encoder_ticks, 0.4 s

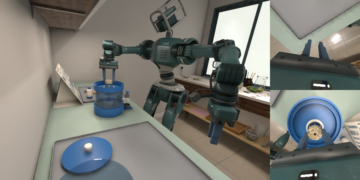R joints 86 7 -81 63 -97 95 3, 545 -12 222, 0 0 -100, 79 -61 0, 46. L joints 96 61 -121 43 -69 75 -77, 482 614 152, 0 0 -100, -82 -57 0, 25. Torso joints 431. Base. Camera 920 743 407, -59 -75 -28, -79 60 6
3023,2130,1121,2768,943,3129,2085,46,3136,2739,673,2539,1267,2897,1175,25,431,0,0,2048

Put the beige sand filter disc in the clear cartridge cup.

3017,2129,1118,2765,939,3120,2086,36,3136,2739,673,2539,1267,2897,1175,25,431,0,0,2048
